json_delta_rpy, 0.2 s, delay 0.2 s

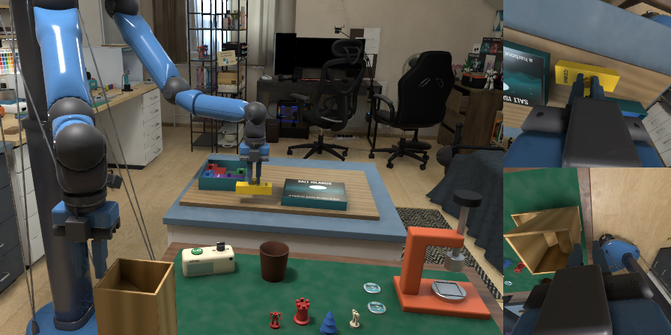R 364 -703 180, -4 2 -100, -100 -7 3, 22. L 582 -14 99, 1 0 -100, -100 -6 -1, 16. Base. Camera 702 -1304 592, -9 94 -33, 99 11 2

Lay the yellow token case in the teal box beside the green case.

{"right": {"grip": 0.25}, "left": {"position": {"x": -6.3, "y": 15.2, "z": 4.1}, "rotation": {"roll": -0.1, "pitch": -0.3, "yaw": 9.7}, "grip": 0.00}}
